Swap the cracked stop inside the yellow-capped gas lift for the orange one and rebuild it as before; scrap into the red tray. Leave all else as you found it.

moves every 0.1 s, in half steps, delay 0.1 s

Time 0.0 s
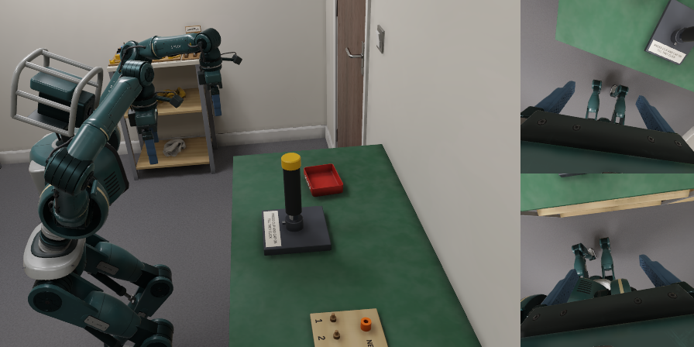C532 R415662548500600500516500401110e385637486 L450669629501600500515500401110e386634662

hold
R500494500 L500494500
R500480500e500482500 L500480500e500482500
R500464500e500464500 L500464500e500464500
R498452500e500454502 L500452500e500456498
R500450500e500456502 L500450500e501458496
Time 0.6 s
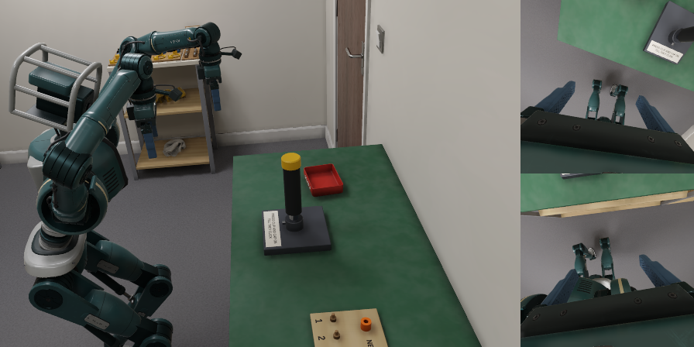C532 R415657548500600500516500401110e385634486 L450663629501600500515500401110e386630662

R500458500e500458502 L500456498e500460498
R500466500e500460498 L500466500e500458502
R500482500e501472494 L500482500e499468506
hold
hold
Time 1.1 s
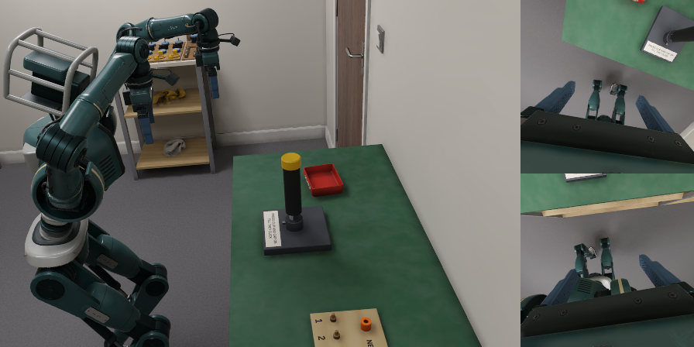C532 R415648548500600500516500401110e385623486 L450655629501600500515500401110e386620662

hold
hold
hold
B504497498
B514491493
B526483487
